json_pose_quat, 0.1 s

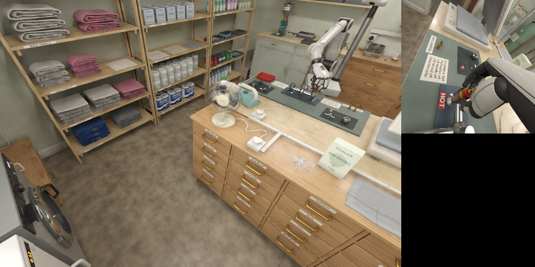R 574 -103 983, -1 0 -100, 71 70 -1, 36, tips 21 38 176, 34 95 178, 9 96 178, -14 58 89, -31 57 80. Base. Camera 2167 -427 1662, -69 -29 -66, -40 92 2
{"arm": {"position": [0.574, -0.103, 0.983], "rotation": [0.006, -0.385, -0.923, 0.003], "gripper": 0.036, "thumb": [0.021, 0.038, 0.176], "index": [0.034, 0.095, 0.178], "middle": [0.009, 0.096, 0.178], "ring": [-0.014, 0.058, 0.089], "little": [-0.031, 0.057, 0.080]}, "base": [0.000, 0.000, 0.000]}

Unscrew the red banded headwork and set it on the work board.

{"arm": {"position": [0.573, -0.102, 0.983], "rotation": [-0.003, -0.532, -0.847, 0.002], "gripper": 0.035, "middle": [0.009, 0.095, 0.177], "ring": [-0.014, 0.058, 0.092], "little": [-0.031, 0.056, 0.082]}}
